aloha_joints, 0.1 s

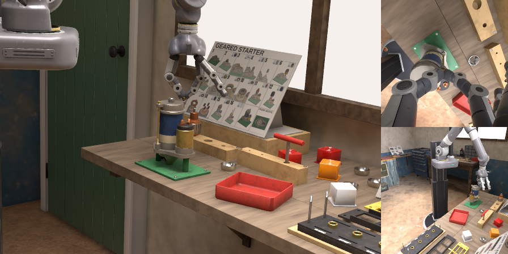R joints -34 36 -1 111 -8 37 25, 481 281 1034, 1 1 -100, 100 -5 1, 0, tips 0 -12 176, 30 114 165, 0 7 178, -30 114 165. Torso joints 946. Base. Camera 200 -1597 1382, 15 96 -23, 99 -15 5
[-0.597, 0.631, -0.014, 1.945, -0.140, 0.644, 0.445, 0.00, 0.000, -0.012, 0.176, 0.030, 0.114, 0.165, 0.000, 0.007, 0.178, -0.030, 0.114, 0.165, 0.946, 0.000, 0.000, 0.000]

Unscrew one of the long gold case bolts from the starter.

[-0.504, 0.643, 0.101, 1.944, -0.278, 0.639, 0.079, 0.00, 0.000, -0.008, 0.174, 0.030, 0.114, 0.165, 0.000, -0.001, 0.175, -0.030, 0.114, 0.165, 0.946, 0.000, 0.000, 0.000]
